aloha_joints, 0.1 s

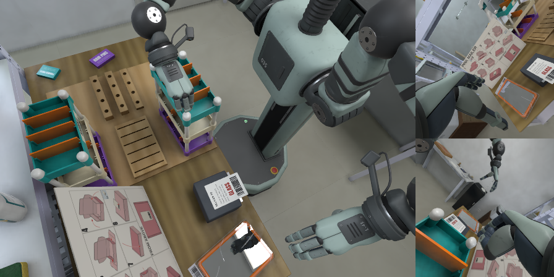R joints 125 19 76 84 25 -46 -75, 456 92 1098, -8 25 -96, -5 97 26, 0, tips 18 37 68, 14 41 104, 5 37 62, -8 34 56. L joints 160 -3 -86 109 -76 -31 -18, 343 448 1117, 0 0 -100, -100 0 0, 81, tips 13 10 103, 18 -89 104, 3 -89 105, -11 -90 102. Torso joints 650. Base. Camera 575 384 1576, -24 -37 -90, -91 41 8
[2.797, -0.051, -1.499, 1.897, -1.330, -0.533, -0.320, 1.00, 0.013, 0.010, 0.103, 0.018, -0.089, 0.104, 0.003, -0.089, 0.105, -0.011, -0.090, 0.102, 2.187, 0.326, 1.325, 1.466, 0.436, -0.808, -1.310, 0.00, 0.018, 0.037, 0.068, 0.014, 0.041, 0.104, 0.005, 0.037, 0.062, -0.008, 0.034, 0.056, 0.650, 0.000, 0.000, 0.000]

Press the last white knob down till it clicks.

[2.796, -0.052, -1.500, 1.901, -1.330, -0.532, -0.323, 1.00, 0.013, 0.010, 0.103, 0.018, -0.089, 0.104, 0.003, -0.089, 0.105, -0.011, -0.090, 0.102, 2.225, 0.398, 1.368, 1.631, 0.444, -0.738, -1.240, 0.00, 0.018, 0.037, 0.068, 0.014, 0.040, 0.105, 0.005, 0.037, 0.062, -0.008, 0.034, 0.055, 0.650, 0.000, 0.000, 0.000]
